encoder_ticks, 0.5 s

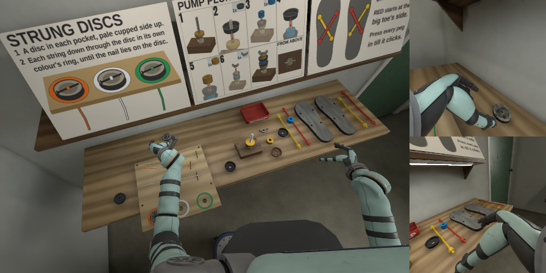R joints -14 7 2 124 15 -57 88, 418 -289 105, 63 44 -64, 57 -82 1, 81, tips 13 -10 103, 18 89 104, 3 90 105. L joints 13 19 -2 83 -12 -60 138, 552 408 47, 77 -8 -64, -10 -99 0, 42, tips 13 -2 105, 13 -77 105, 5 -37 62. Torso joints 323. Base. Camera 80 192 802, 54 1 -84, -5 -100 -4
1892,2129,2075,3454,2215,1400,3052,81,13,-10,103,18,89,104,3,90,105,2197,2262,2027,2989,1910,1364,3620,42,13,-2,105,13,-77,105,5,-37,62,323,0,0,2048

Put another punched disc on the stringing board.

1892,2129,2076,3456,2216,1399,3052,81,13,-10,103,18,89,104,3,89,105,2257,2263,2017,2883,1880,1414,3636,42,13,-2,105,13,-77,105,5,-37,62,322,0,0,2048
